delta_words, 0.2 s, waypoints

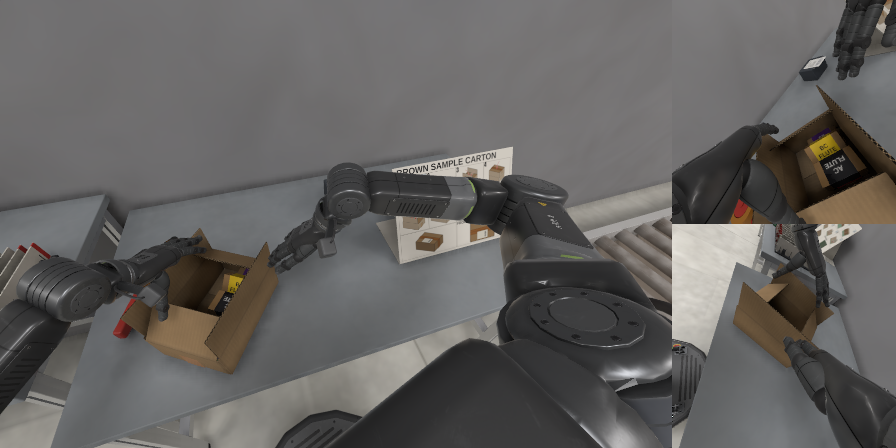R -44 487 331, 20 98 -6, -96 21 19, 30, tips 56 104 74, 27 144 96, 4 153 102, -17 142 102, -39 123 85. L -331 505 308, 2 99 11, -17 12 -98, 96, tips 17 31 114, 24 -126 114, 4 -151 106, -17 -139 103, -31 -110 98. Base. Head -32 46. Camera 700, 0 72 69, 100 0 0

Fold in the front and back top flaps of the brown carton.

R right 5 down 6 near 1 tipaway 1 ccw 2 close 1t500500501m500500501r500503496 L down 2 away 11 tipaway 1t500500500i500500500m500496495l500500500 B500500500 E501500
